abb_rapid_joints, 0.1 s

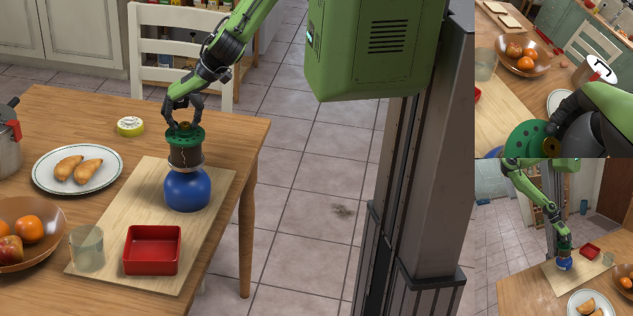R joints -53 77 110 -24 83, 312 -434 247, -1 0 -100, 99 -13 -1, 31, tips 16 24 124, 24 70 125, 6 70 125, -10 40 63. Torso joints 940. Base. Camera 412 947 1086, -14 -82 -56, -99 16 1
MoveAbsJ [-52.8,77.4,109.7,-24.3,83.4], vmax, fine, tool0;
g_MoveTo 30.7;
Set_thumb [15.6,24.0,124.3];
Set_index [23.5,69.5,125.4];
Set_middle [6.4,69.9,125.5];
Set_ring [-10.0,40.3,63.4];
Set_torso [940.4];
Set_base [0.0,0.0,0.0];

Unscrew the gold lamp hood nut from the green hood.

MoveAbsJ [-45.4,64.8,115.4,-46.3,89.7], vmax, fine, tool0;
g_MoveTo 31.7;
Set_thumb [15.2,23.8,124.3];
Set_index [23.5,70.1,125.5];
Set_middle [6.3,70.2,125.5];
Set_ring [-10.0,39.9,65.3];
Set_base [-0.2,0.0,0.0];
